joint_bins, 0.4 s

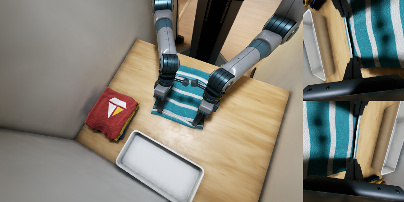R joints 6 4 -22 96 -9 -72 -58, 592 -142 33, 52 -4 -86, 85 -13 52, 3. L joints 13 4 -32 89 0 -68 -66, 611 38 34, 50 -13 -85, -85 13 -52, 2. Torso joints 920. Camera 789 -23 812, -27 -21 -94, -31 94 -12

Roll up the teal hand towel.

116 128 125 128 108 155 140 0 115 130 129 131 113 155 133 0 128
